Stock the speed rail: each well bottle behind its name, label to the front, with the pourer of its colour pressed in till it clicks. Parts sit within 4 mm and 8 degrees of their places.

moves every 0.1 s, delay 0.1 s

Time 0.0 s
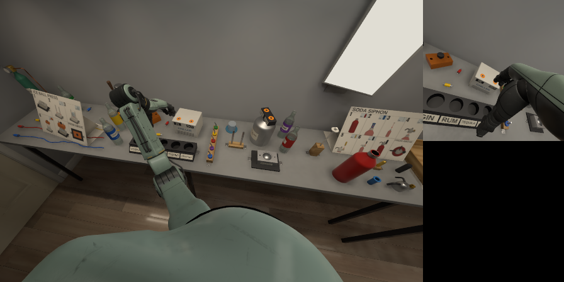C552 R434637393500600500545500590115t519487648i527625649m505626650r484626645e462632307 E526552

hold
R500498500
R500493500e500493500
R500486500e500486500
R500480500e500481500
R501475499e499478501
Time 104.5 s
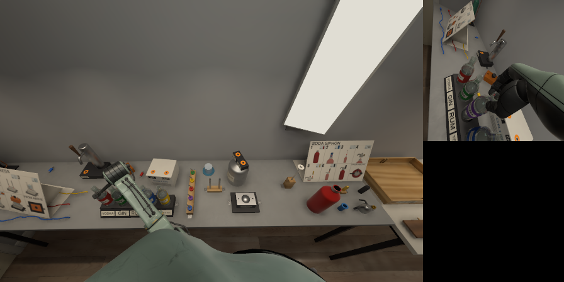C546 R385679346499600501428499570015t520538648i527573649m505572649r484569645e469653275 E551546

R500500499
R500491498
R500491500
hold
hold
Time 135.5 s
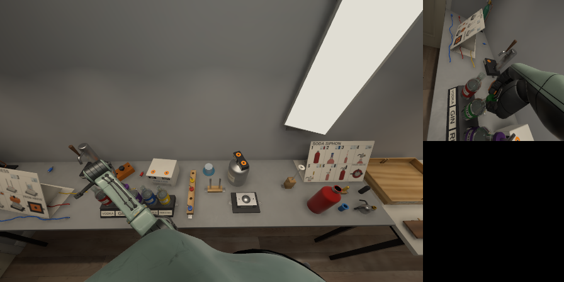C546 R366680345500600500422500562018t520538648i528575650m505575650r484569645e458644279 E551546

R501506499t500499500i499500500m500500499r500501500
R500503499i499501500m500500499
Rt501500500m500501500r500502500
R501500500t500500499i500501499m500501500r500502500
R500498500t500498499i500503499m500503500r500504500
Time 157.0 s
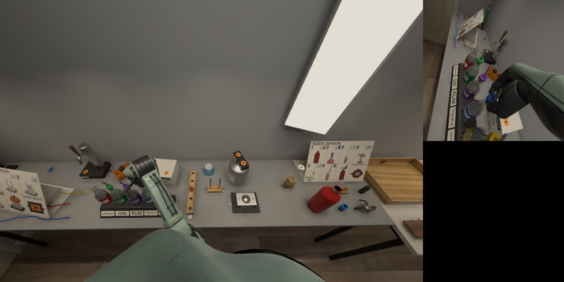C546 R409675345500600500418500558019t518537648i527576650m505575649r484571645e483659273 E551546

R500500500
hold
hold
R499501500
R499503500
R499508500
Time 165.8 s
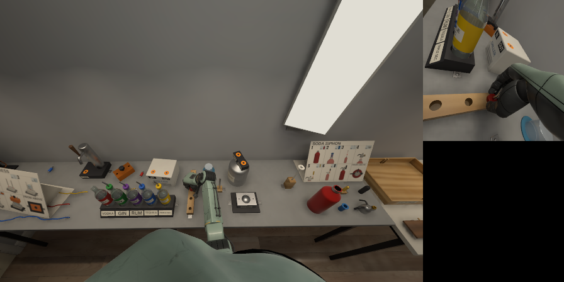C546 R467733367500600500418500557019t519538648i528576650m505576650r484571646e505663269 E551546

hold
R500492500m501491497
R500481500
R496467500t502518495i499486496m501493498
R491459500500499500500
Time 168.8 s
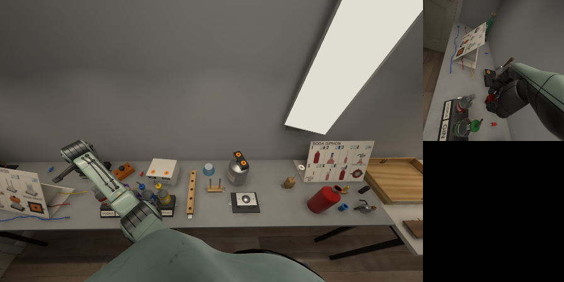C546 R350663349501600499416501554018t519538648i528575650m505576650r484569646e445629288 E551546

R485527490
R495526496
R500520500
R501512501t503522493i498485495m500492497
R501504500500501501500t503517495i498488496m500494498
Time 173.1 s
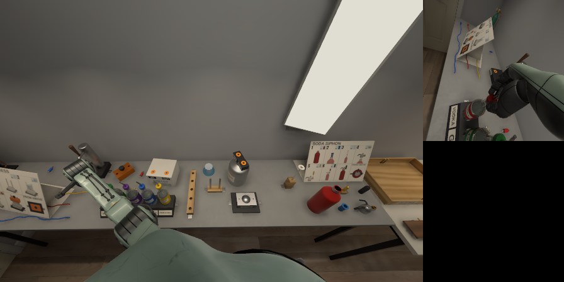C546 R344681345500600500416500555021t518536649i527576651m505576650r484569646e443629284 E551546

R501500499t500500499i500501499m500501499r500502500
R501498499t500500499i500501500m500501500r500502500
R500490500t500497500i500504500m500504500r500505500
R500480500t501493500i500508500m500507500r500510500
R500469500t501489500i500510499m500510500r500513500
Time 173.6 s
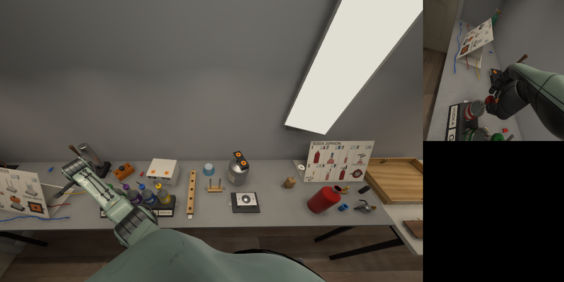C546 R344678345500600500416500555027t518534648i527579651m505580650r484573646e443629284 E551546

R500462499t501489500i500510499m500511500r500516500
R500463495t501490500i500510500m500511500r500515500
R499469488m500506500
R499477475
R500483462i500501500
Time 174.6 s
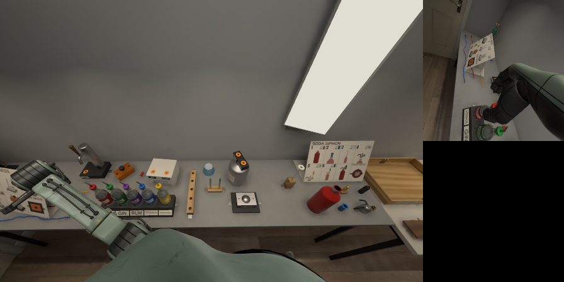C546 R344652321499600500416499555056t519519648i527594650m505594650r484595646e441633274 E551546

hold
hold
hold
hold
hold
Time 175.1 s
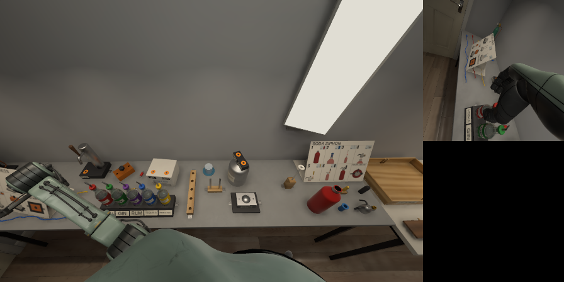C546 R344652320500600500416500555056t519519648i527594650m505594650r484595646e441634273 E551546

hold
hold
hold
hold
hold
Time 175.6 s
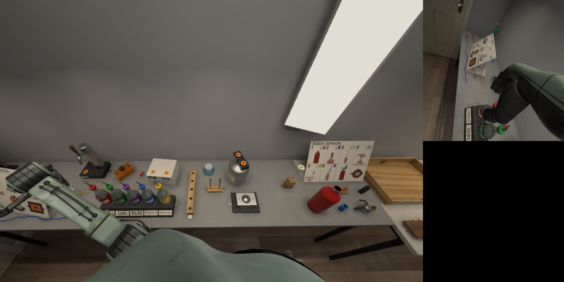C546 R344652320500600500416500555056t519519648i527594650m505594650r484595646e441634273 E551546

done
